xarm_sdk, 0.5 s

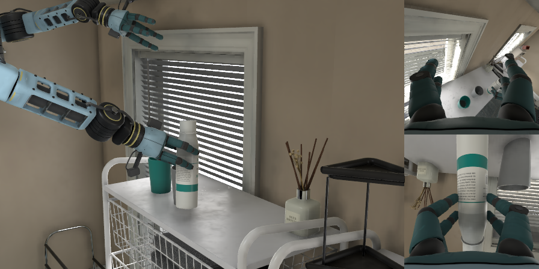R 389 -625 1006, 85 -24 -47, 21 97 -11, 43, tips 19 -28 130, 19 31 131, -19 33 131, -19 -30 131. L 522 -341 1300, 52 -77 -36, -71 -63 32, 112, tips 19 66 131, 19 -66 131, -19 -66 131, -19 66 131. Camera -354 -1459 1287, 68 71 -20, 72 -69 0
right.set_servo_cartesian([388.9, -624.9, 1006.1, -167.2, 61.3, 178.8])
right.set_gripper_position(329)
right.move_thumb(18.8, -28.3, 130.5)
right.move_index(18.6, 31.1, 130.9)
right.move_middle(-18.6, 32.5, 131.1)
right.move_ring(-18.6, -30.0, 130.9)
left.set_servo_cartesian([521.8, -340.6, 1299.7, 138.5, -61.0, -10.8])
left.set_gripper_position(850)
left.move_thumb(18.6, 66.1, 131.0)
left.move_index(18.6, -66.1, 131.0)
left.move_middle(-18.6, -66.1, 131.0)
left.move_ring(-18.6, 66.1, 131.0)

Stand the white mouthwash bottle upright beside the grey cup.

right.set_servo_cartesian([389.2, -627.7, 980.0, -178.5, 66.6, 168.7])
right.set_gripper_position(219)
right.move_thumb(18.7, -11.9, 126.4)
right.move_index(18.6, 4.7, 123.6)
right.move_middle(-18.6, 5.1, 123.8)
right.move_ring(-18.6, -4.5, 123.7)
left.set_servo_cartesian([521.9, -340.7, 1299.6, 138.5, -61.0, -10.8])
